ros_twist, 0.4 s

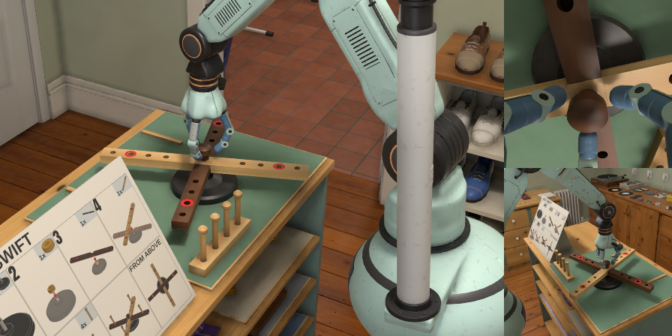R 472 -57 959, 1 0 -100, -92 39 -1, 42, tips 0 -29 147, 25 15 146, -25 15 147. Base. Camera -315 1208 1863, 39 -74 -54, -88 -48 2

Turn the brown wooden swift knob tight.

twist: {linear: {x: 0.000, y: 0.000, z: 0.000}, angular: {x: 0.00, y: 0.00, z: 0.00}}
gripper: {position: 0.013}
thumb: {thumb_x: 0.000, thumb_y: 0.056, thumb_z: -0.019}
index: {index_x: -0.060, index_y: -0.035, index_z: -0.026}
middle: {middle_x: 0.062, middle_y: -0.036, middle_z: -0.028}
cmd_vel: {linear: {x: 0.000, y: 0.000}, angular: {z: 0.000}}
